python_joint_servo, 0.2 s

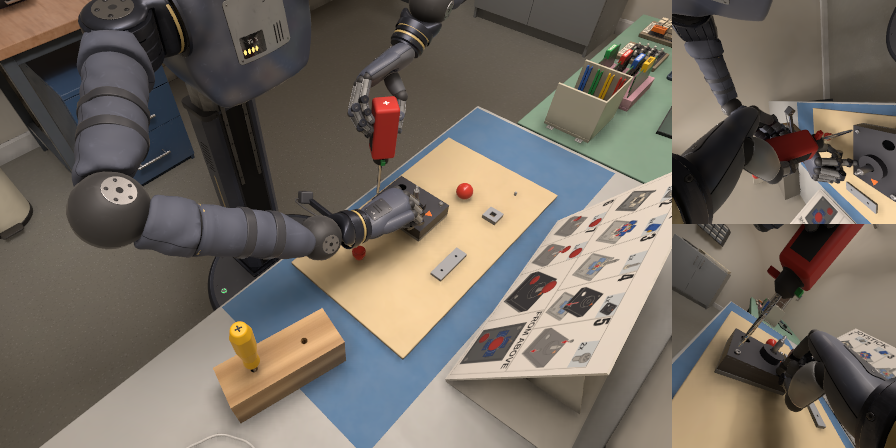R joints 81 37 -120 99 -133 -18 -156, 475 23 900, 12 58 -81, 17 79 59, 0, tips 21 44 80, 17 49 125, 7 43 74, -10 40 67, -22 39 60. L joints 83 56 -83 134 97 -40 -73, 392 34 1066, 56 -42 -71, 63 78 3, 35, tips 16 -20 124, 20 -71 125, 4 -70 125, -12 -69 122, -28 -67 109. Torso joints 724. Base. Camera 819 -462 1585, -48 42 -77, 70 71 -5
right.servo_j([1.411, 0.640, -2.097, 1.734, -2.322, -0.319, -2.724])
right.gripper.move(0.000)
right.move_thumb(0.021, 0.044, 0.080)
right.move_index(0.017, 0.049, 0.125)
right.move_middle(0.007, 0.043, 0.074)
right.move_ring(-0.010, 0.040, 0.067)
right.move_little(-0.022, 0.039, 0.060)
left.servo_j([1.442, 0.980, -1.451, 2.332, 1.701, -0.697, -1.265])
left.gripper.move(0.035)
left.move_thumb(0.016, -0.020, 0.124)
left.move_index(0.020, -0.071, 0.125)
left.move_middle(0.004, -0.070, 0.125)
left.move_ring(-0.012, -0.069, 0.122)
left.move_little(-0.028, -0.067, 0.109)
torso.move(0.724)
base.move(0.000, 0.000, 0.000)

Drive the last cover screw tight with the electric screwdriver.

right.servo_j([1.406, 0.637, -2.098, 1.729, -2.322, -0.314, -2.726])
right.gripper.move(0.001)
right.move_index(0.017, 0.046, 0.124)
right.move_little(-0.022, 0.038, 0.061)
left.servo_j([1.460, 0.978, -1.433, 2.332, 1.726, -0.713, -1.259])
left.gripper.move(0.020)
left.move_thumb(0.013, -0.056, 0.112)
left.move_index(0.020, -0.051, 0.120)
left.move_middle(0.005, -0.060, 0.122)
left.move_ring(-0.011, -0.064, 0.121)
left.move_little(-0.027, -0.065, 0.109)
